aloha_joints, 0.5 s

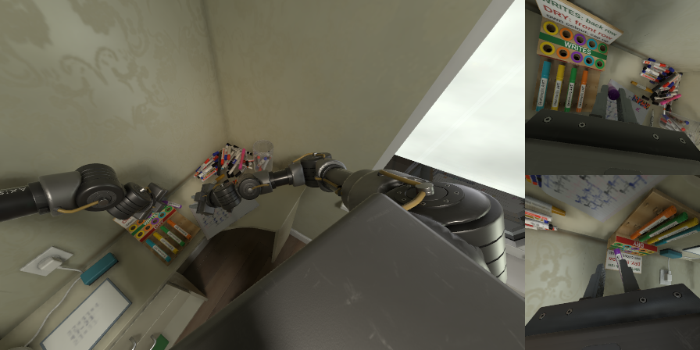R joints 49 28 -83 99 -10 -40 47, 582 -20 145, 63 52 -57, -75 59 -29, 27. L joints 94 14 -119 98 -48 -30 16, 610 78 200, 52 -15 -84, 35 -86 37, 17. Torso joints 816. Base. Camera 115 -43 758, 54 -36 -76, -56 -83 0
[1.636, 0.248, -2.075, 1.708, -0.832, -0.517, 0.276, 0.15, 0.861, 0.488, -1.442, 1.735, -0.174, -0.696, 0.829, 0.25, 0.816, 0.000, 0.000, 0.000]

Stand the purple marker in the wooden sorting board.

[1.683, 0.065, -2.194, 1.666, -1.178, -0.539, 0.483, 0.00, 0.790, 0.335, -1.376, 1.675, -0.269, -0.922, 1.058, 0.25, 0.817, 0.000, 0.000, 0.000]
